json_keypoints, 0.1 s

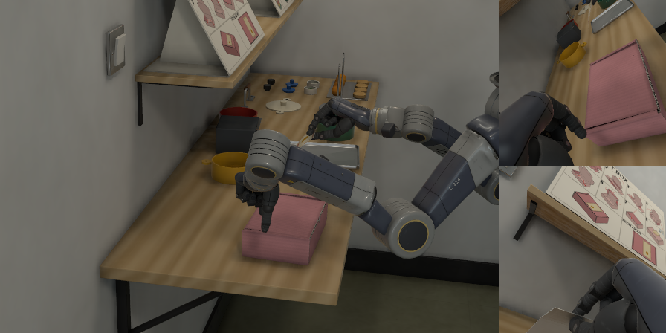R 532 7 186, 76 11 -64, 65 -8 75, 0, tips 16 40 123, 18 50 124, 6 45 63, -10 43 56, -22 42 51. L 520 364 127, 8 -16 -98, -44 88 -18, 24, tips 15 -20 124, 15 -73 125, 7 -43 74, -10 -40 66, -22 -39 60. Base. Camera 37 1744 799, 33 -87 -36, -93 -36 2
{"right": {"points": [441.0, -5.9, 262.8, 525.5, 7.5, 178.1, 538.5, 5.9, 193.2], "thumb": [15.8, 40.1, 123.0], "index": [18.0, 50.4, 124.2], "middle": [6.5, 44.7, 63.1], "ring": [-9.9, 42.6, 56.1], "little": [-21.8, 41.7, 50.8]}, "left": {"points": [510.5, 382.9, 245.1, 510.3, 383.2, 123.1, 529.5, 344.9, 130.7], "thumb": [14.8, -19.9, 124.2], "index": [15.1, -73.5, 125.3], "middle": [6.6, -43.4, 74.0], "ring": [-9.7, -39.8, 65.9], "little": [-21.5, -39.1, 59.5]}, "base": [0.0, 0.0, 0.000]}

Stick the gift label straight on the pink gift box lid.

{"right": {"points": [422.7, 54.4, 263.2, 507.2, 66.8, 178.4, 520.2, 65.1, 193.5], "thumb": [19.6, 51.2, 118.9], "index": [18.9, 40.5, 120.1], "middle": [6.5, 43.9, 63.6], "ring": [-10.0, 42.9, 56.1], "little": [-21.4, 41.8, 50.7]}, "left": {"points": [510.4, 382.8, 245.1, 510.1, 383.3, 123.1, 529.5, 344.6, 130.8], "thumb": [14.9, -19.4, 124.0], "index": [15.0, -73.6, 125.3], "middle": [6.6, -43.5, 73.7], "ring": [-9.8, -40.0, 65.7], "little": [-21.4, -39.2, 59.1]}}
